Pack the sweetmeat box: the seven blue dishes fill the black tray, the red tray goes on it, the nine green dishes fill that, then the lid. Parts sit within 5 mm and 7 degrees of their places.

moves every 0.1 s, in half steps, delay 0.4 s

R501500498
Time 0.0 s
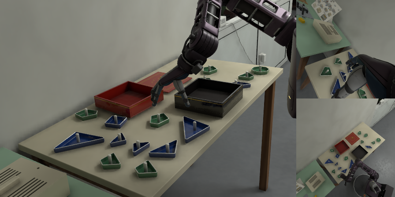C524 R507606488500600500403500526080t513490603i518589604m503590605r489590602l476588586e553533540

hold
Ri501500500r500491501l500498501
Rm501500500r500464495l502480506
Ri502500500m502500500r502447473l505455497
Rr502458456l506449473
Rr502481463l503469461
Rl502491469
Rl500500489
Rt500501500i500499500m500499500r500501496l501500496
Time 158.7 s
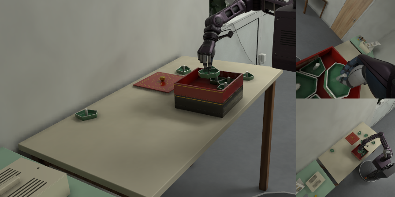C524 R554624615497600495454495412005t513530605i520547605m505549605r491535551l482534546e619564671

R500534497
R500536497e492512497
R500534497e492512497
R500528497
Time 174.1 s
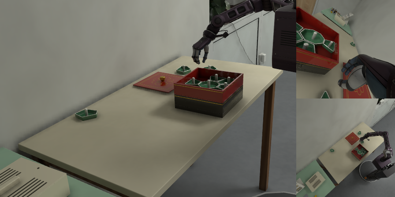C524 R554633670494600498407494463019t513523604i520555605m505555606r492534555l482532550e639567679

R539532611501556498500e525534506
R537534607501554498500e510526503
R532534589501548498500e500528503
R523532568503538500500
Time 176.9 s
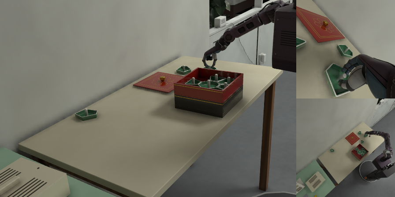C524 R571657718495600502409495542019t513523604i520555605m505555606r492534555l482533550e646583681

hold
Rt500505500i500495500m500494499
Rt500504500i500495500m500494499
Rt500504500i500495500m500494500
Rt499500500i500494500m501500500
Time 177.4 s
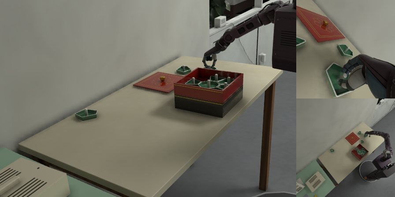C524 R571658718495600502409495542012t513526604i520552605m505551606r492534555l482533550e646583681

Rt500502499i500498499m500498499
Rt500507498i499498499m500496498r500500499l500500499
R501498496i499499499r500500498l500500498
R500488497r500500497
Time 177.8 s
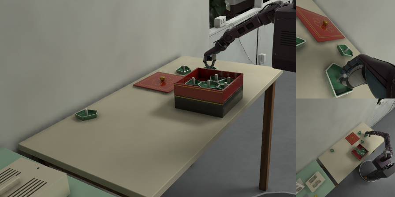C524 R570657718495600502409495542006t513528605i520547606m505548606r492534555l482533550e646583681

R499476494t501505498l501500498
R497458488500498500500r500501498
R495444477500496500500
R489438453500490500500
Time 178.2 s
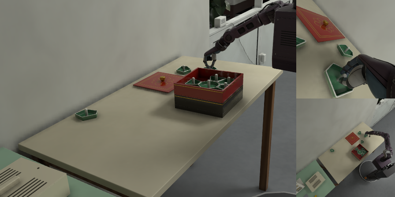C524 R571657718496600502409495542006t513529605i520547606m506547606r492534553l482533548e646582681

R484438430500482500500
R477442408500476500500t499506499i500497499r500500499l500501499
R472446391500472500500
R470450383500470500500
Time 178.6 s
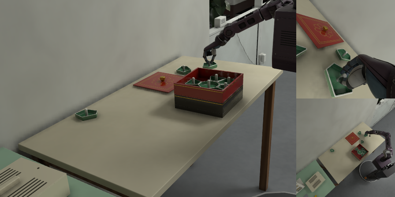C524 R569647713495600502408495538006t514529604i520547606m505547606r492534551l482533547e649575682

R470450380498470499500
R470452383498470499500
R470452383500470500500
R470458380500468500500
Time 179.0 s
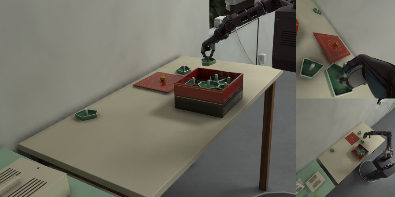C524 R564635692495600502402494520005t513529605i521547606m506547606r492534551l482534546e650567681

R469462377498468499500e457474489
R470470380497470500500e447474484
R470480383499470502500e446480483
R475492401500472500500
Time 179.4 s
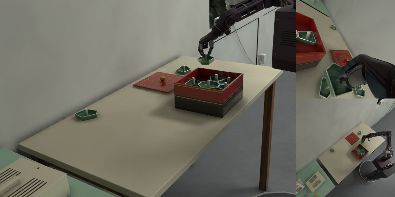C524 R558626667495600501400495498005t513529605i521547606m506547606r492534551l482534546e645562680

R483500421500478500500
R489508450498488499500
R494510474
R497506488499498502500
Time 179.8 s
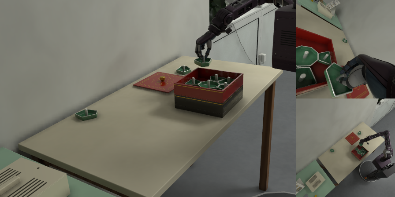C524 R552621644495600499403495476005t513529605i521547606m506547606r492534551l482534546e634558676

hold
hold
hold
R500502497502496501500
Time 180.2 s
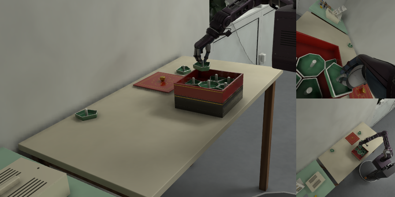C524 R550623637495600498404495471005t513529605i521547606m506547606r492534551l482534546e630559675

R500508497502492501500
R500520497
R500530497
R500536497
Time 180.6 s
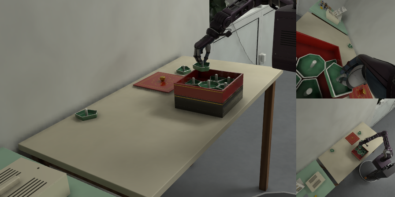C524 R550623637494600499405494469005t513529605i521547606m506547606r492534551l482534546e630559675

R501538498
R501534498e496518502
R500528497e493516500
R500524497502500501500e499516502
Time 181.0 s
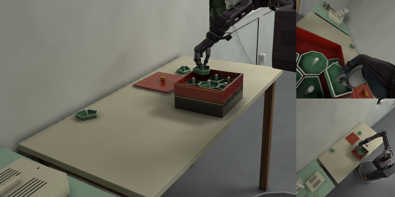C524 R550629637494600499406494467005t513529605i521547606m506547606r492534551l482534546e629563676

R500522497t501506498i499498499
R501518498
R500512497
R500508497
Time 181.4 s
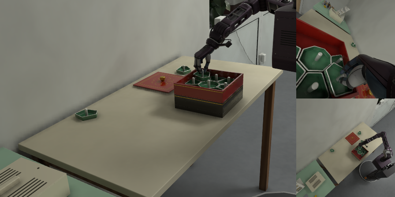C524 R550636637494600499406494467005t513529605i521547606m506547606r492534551l482534546e628567676

hold
hold
R500500497
hold
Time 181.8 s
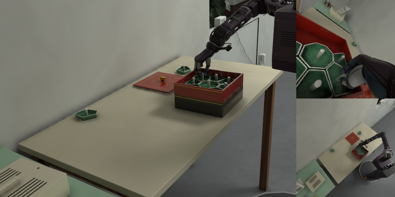C524 R550639637494600499406494467005t514529604i520547605m506547606r492534551l482534546e627570676

hold
Rt500504499m500497498
Rt500501500i500499500m500499500
Rt500499500i500501500m500501500
Rt500497500i500503500m500503500
Rt500495500i500506500m500505500
Rt500494500i500507500m500509500r500500502l500500501
Rt499498500m500506500r500499502l500499502
Rr500499503l500499502
R501498498l500499502
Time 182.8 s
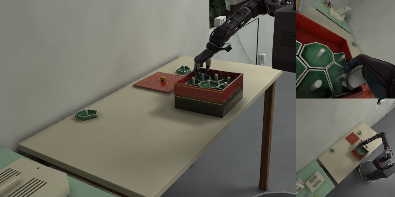C524 R550639637494600499406494467012t514526605i520550605m506550606r492534551l482534546e627570676

R501488498m500499500r500500502l500499502
R500476497l500500501
R500462500500502500500r500500501l500500501
R503452507500506500500
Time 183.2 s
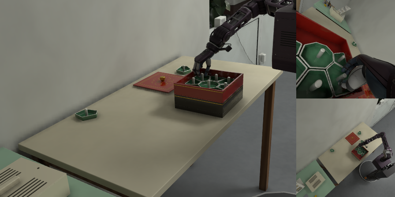C524 R550639637494600499406494467019t513523605i520555605m506556606r492533554l482533548e627570676

R506456519500520500500
R508468533500536500500
R510486549500550500500e527498510
R511500560500560500500
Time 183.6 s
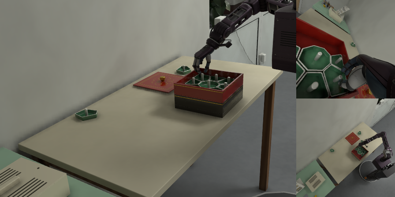C524 R550632638494600499405494469019t513523605i520555605m506555606r492533555l482533550e629565676

R515514565500564500500
R514522566500566500500
R513530568500566500500
R514542569501566498500e496530502
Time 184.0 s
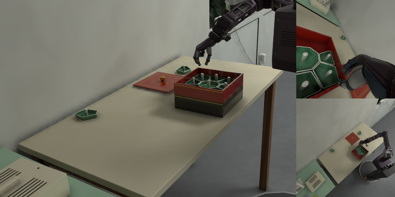C524 R552628648494600501400494503019t513523605i520555605m506555606r492533555l482533550e635565678

R516552568501566498500e488534499
R514558564500564500500e486540500
R512558553500554500500
R509554539501542498500
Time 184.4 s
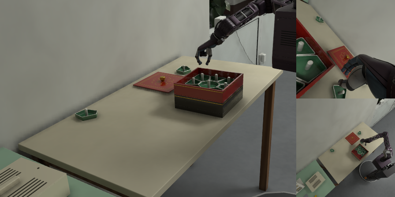C524 R556635663495600503413494549019t513523605i520555605m506555606r492533555l482533550e636572679

R507542522501526498500
R501526508
R502514501
R501504498
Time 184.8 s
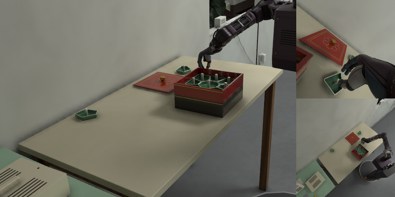C524 R558647675497600504440495579019t513523605i520555605m506555606r492533555l482533550e633580678

hold
hold
R500512497
R498526499
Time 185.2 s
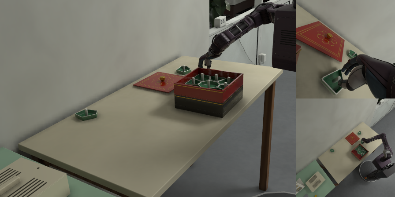C524 R559651677497600504443495582019t513523605i520555605m506555606r492533555l482533550e633583678

R498532499
R501528498
R501520498e494504498
R500512497e496498499
R500504497500498500500e500502500
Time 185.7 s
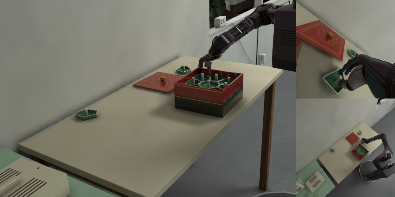C524 R558654677497600504443495582019t513523605i520555605m506555606r492533555l482533550e632586678

hold
hold
R500498497
Rt500506500i500495500m500494500
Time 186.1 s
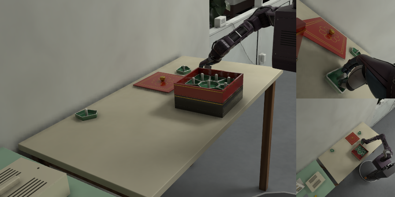C524 R558658677497600504443495582019t513523605i520555605m506555606r492533555l482533550e631587677

hold
Rt500506500i500494500m500494500
Rt500505500i500494500m500494500
Rt500502500i500494500m500498499
Rt500500499
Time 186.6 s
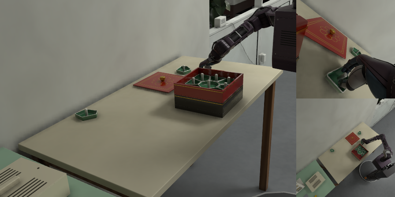C524 R558658677497600504442495581013t513526605i520553606m506552606r492533555l482533550e631587677

Rt500507498i499498499m499495498
Rr500501498l501500498
R500498497t501508498m500496499r500500498
R500488497t501506498r500500498
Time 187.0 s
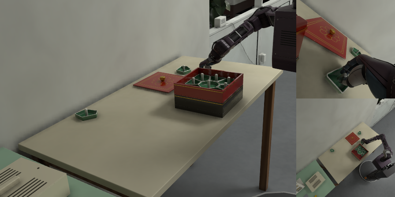C524 R558658677497600504442495581006t513529605i521547606m506549606r492533555l482533550e631587677

R500474497t501506498i499498499r500500498l500501498
R500450493i499497499
R496430485500496500500
R494412471500488500500e508446506
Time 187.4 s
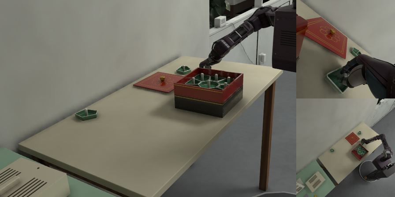C524 R558658677497600504442495581005t513529605i520548606m505548606r492534553l482533548e632586677

R491400454500478500500e506436502
R486402436500470500500t500507498r500501499e500436497
R484416420500464500500l500500499
R482440401500458500500t499507498
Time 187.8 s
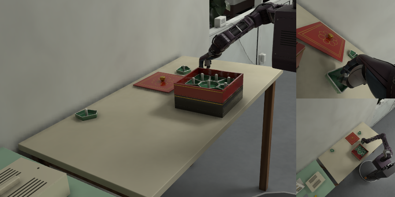C524 R558646675497600504440495580005t513529605i520548606m506548606r492534552l482534546e633578678

R480458387500454500500
R478476376498454499500
R476488372498456499500e441486473
R475492369500460500500e433490467
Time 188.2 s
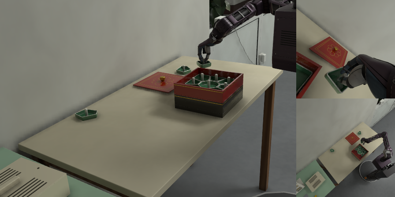C524 R555627661495600503424494564005t513529605i520548606m506548606r492535551l482534546e632567677

R475492369500464500500e427492458
R475494369500468500500e423494450
R478494376500472500500e426496445
R482500391498478499500e435502446
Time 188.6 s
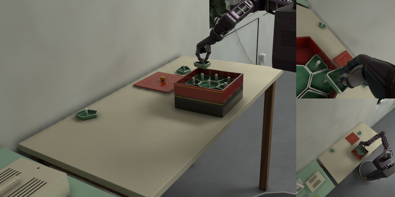C524 R550623635495600502407495536005t513529605i520548606m506548606r492535551l482534546e619564672

R484508415497484500500e449508454
R490512446
R495514472
R499508487
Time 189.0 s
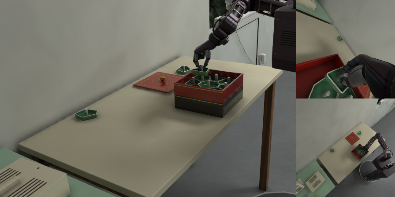C524 R546622608495600501401495514005t513529605i520548606m506548606r492535551l482534546e604564660

hold
hold
hold
hold
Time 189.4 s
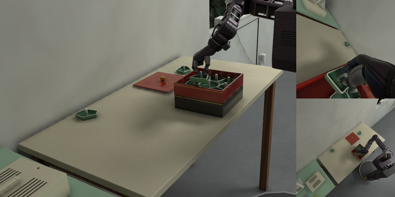C524 R544625598495600500401495509005t513529605i520548606m506548606r492535551l482534546e599566655

R500500500
hold
R500500500
hold
R501500498
hold
R501500498502498501500
R501502498504494505500
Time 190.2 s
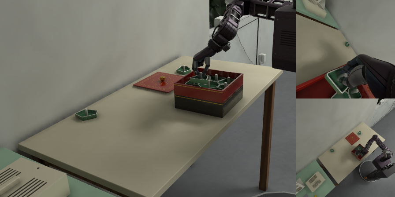C524 R544625598495600500401495509005t513529605i520548606m506548606r492535551l482534546e599566656

R501506498504490508500
R502516497
R501526498
R501534498
R500536497
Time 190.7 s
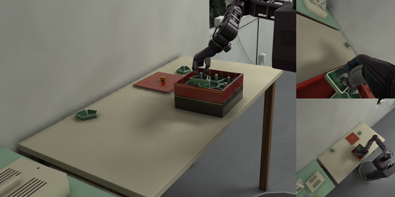C524 R544625598492600502400492505005t513529605i520548606m506548606r492535551l482534546e599567656

R501534498
R501530498
R501526498
R500522497
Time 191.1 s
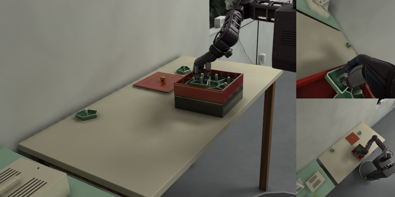C524 R544632598491600502400491504005t512530605i520548606m506548606r492535551l482534546e599572656

R498518499
R500514500
R501508498e498498499
R501504498
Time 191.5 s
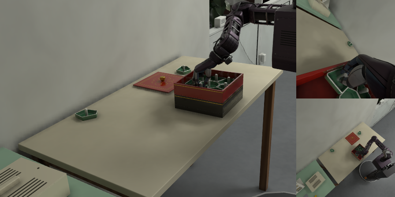C524 R544638598491600502400491504005t512529605i520548606m506548606r492535551l482534546e598577656

hold
R501502498500498500500
hold
hold
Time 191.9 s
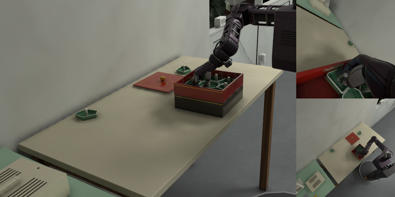C524 R544640598491600502400491504005t512530605i520548606m506548606r492535551l482534546e598577656

Rt500504499i500498499
Rt500501500i500499500m500499500
Rt500499500i500501500m500501500
Rt500497500i500503500m500503500
Rt500495500i500505500m500505500
R500500497t500493500i500508500m500509499r500500502l500500501
Rt500497500i500505500m500506499r500499503
Rm500502500l500500501
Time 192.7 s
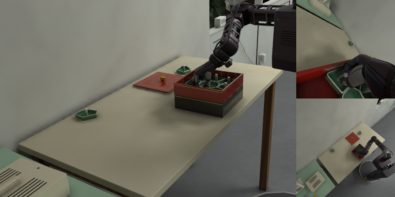C524 R544640598491600502400491503007t512528605i520549606m506549606r492535551l482534546e598578656

R501498498m500499500r500499502l500500501
R501486498r500500502l500500501
R498472499l500500501
R500456497l500499503
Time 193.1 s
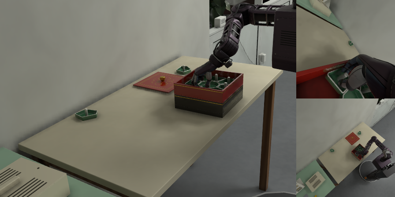C524 R544640598491600502400491503020t512523605i520556606m506556605r492534553l482534546e598578656

R501444498
R501448498
R501462498
R498480499
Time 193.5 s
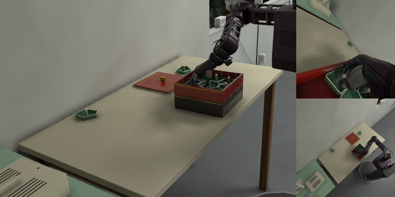C524 R544636598491600502400491503019t512523605i520556606m506555606r492534555l482534548e599574656

hold
hold
R501500498
hold
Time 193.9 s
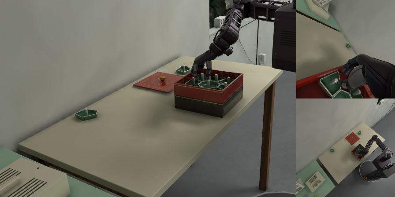C524 R544627598491600501400491503019t512523605i520556606m506555606r492534555l482533550e600568657

B502502506
B506506516
B511511527
B515515538
B518519548
